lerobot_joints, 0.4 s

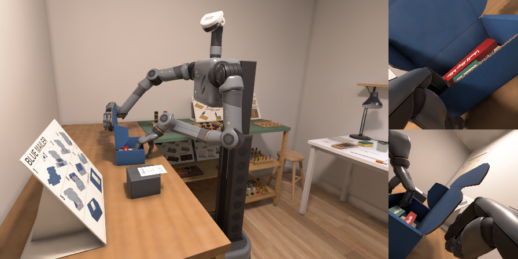R joints 72 50 -124 57 35 72 42, 611 -168 120, 6 61 -79, 6 78 62, 0, tips 17 40 123, 24 52 125, 6 50 124, -13 51 121. L joints -5 19 -49 113 -24 -70 54, 443 53 26, 8 1 -100, -100 1 -8, 20, tips 16 -28 123, 25 -65 125, 6 -65 125, -14 -65 121. Torso joints 750. Base. Camera 520 1146 452, -29 -92 -25, -95 29 4
{"right_j1.pos": 72.2, "right_j2.pos": 50.2, "right_j3.pos": -124.4, "right_j4.pos": 57.4, "right_j5.pos": 34.9, "right_j6.pos": 71.7, "right_j7.pos": 41.7, "right_grip.pos": 0, "right_thumb_x.pos": 16.5, "right_thumb_y.pos": 40.3, "right_thumb_z.pos": 122.8, "right_index_x.pos": 23.9, "right_index_y.pos": 51.5, "right_index_z.pos": 124.5, "right_middle_x.pos": 5.6, "right_middle_y.pos": 50.2, "right_middle_z.pos": 124.1, "right_ring_x.pos": -13.0, "right_ring_y.pos": 51.4, "right_ring_z.pos": 120.7, "left_j1.pos": -4.9, "left_j2.pos": 18.6, "left_j3.pos": -48.6, "left_j4.pos": 113.4, "left_j5.pos": -24.0, "left_j6.pos": -69.9, "left_j7.pos": 53.6, "left_grip.pos": 21, "left_thumb_x.pos": 16.5, "left_thumb_y.pos": -28.1, "left_thumb_z.pos": 123.4, "left_index_x.pos": 25.1, "left_index_y.pos": -65.0, "left_index_z.pos": 124.9, "left_middle_x.pos": 5.6, "left_middle_y.pos": -64.9, "left_middle_z.pos": 124.5, "left_ring_x.pos": -14.1, "left_ring_y.pos": -64.6, "left_ring_z.pos": 121.3, "t1.pos": 750.1, "forward.pos": 0.0, "left.pos": 0.0, "turn_left.pos": 0.0}

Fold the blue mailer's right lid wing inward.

{"right_j1.pos": 72.2, "right_j2.pos": 50.2, "right_j3.pos": -124.4, "right_j4.pos": 57.4, "right_j5.pos": 34.9, "right_j6.pos": 71.7, "right_j7.pos": 41.7, "right_grip.pos": 0, "right_thumb_x.pos": 17.3, "right_thumb_y.pos": 43.4, "right_thumb_z.pos": 121.8, "right_index_x.pos": 23.8, "right_index_y.pos": 48.2, "right_index_z.pos": 123.1, "right_middle_x.pos": 5.6, "right_middle_y.pos": 49.4, "right_middle_z.pos": 123.4, "right_ring_x.pos": -13.1, "right_ring_y.pos": 51.4, "right_ring_z.pos": 120.8, "left_j1.pos": -4.9, "left_j2.pos": 18.6, "left_j3.pos": -48.6, "left_j4.pos": 113.4, "left_j5.pos": -24.0, "left_j6.pos": -69.9, "left_j7.pos": 53.5, "left_grip.pos": 6, "left_thumb_x.pos": 16.5, "left_thumb_y.pos": -34.9, "left_thumb_z.pos": 123.4, "left_index_x.pos": 23.8, "left_index_y.pos": -54.5, "left_index_z.pos": 124.1, "left_middle_x.pos": 5.6, "left_middle_y.pos": -56.7, "left_middle_z.pos": 124.5, "left_ring_x.pos": -12.8, "left_ring_y.pos": -54.5, "left_ring_z.pos": 121.3, "t1.pos": 750.1, "forward.pos": 0.0, "left.pos": 0.0, "turn_left.pos": 0.0}
